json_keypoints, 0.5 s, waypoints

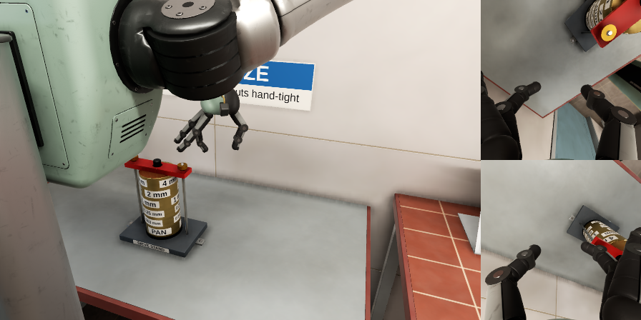R 370 -139 327, -1 1 -100, -54 84 2, 59, tips 0 -39 145, 23 99 133, 0 38 147, -23 102 129. L 371 239 327, 0 1 -100, -72 -70 -1, 59, tips 0 39 145, 23 -103 129, 0 -37 146, -23 -102 129. Base. Camera -329 -433 650, 85 29 -43, 33 -94 1
{"right": {"points": [371.4, -140.8, 447.0, 391.3, -172.8, 326.3, 348.5, -106.0, 327.7], "thumb": [0.0, -39.4, 144.6], "index": [23.0, 98.6, 132.7], "middle": [0.0, 37.7, 146.7], "ring": [-23.0, 102.4, 129.2]}, "left": {"points": [370.9, 237.8, 446.9, 342.6, 211.4, 326.7, 399.3, 266.3, 327.2], "thumb": [0.0, 39.3, 144.6], "index": [23.0, -102.5, 128.9], "middle": [0.0, -37.4, 146.3], "ring": [-23.0, -102.2, 129.5]}, "base": [0.0, 0.0, 0.000]}

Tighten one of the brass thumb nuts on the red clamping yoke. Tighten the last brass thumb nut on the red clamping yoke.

{"right": {"points": [370.7, -140.4, 447.2, 390.8, -172.7, 326.6, 347.6, -105.3, 327.9], "thumb": [0.0, -39.8, 144.6], "index": [23.0, 102.9, 128.2], "middle": [0.0, 37.8, 146.8], "ring": [-23.0, 102.1, 129.4]}, "left": {"points": [369.5, 237.5, 447.4, 340.9, 210.8, 327.1, 398.3, 266.5, 327.7], "thumb": [0.0, 40.2, 144.6], "index": [23.0, -102.6, 128.8], "middle": [0.0, -37.8, 146.4], "ring": [-23.0, -102.2, 129.6]}, "base": [0.1, 0.0, 0.000]}
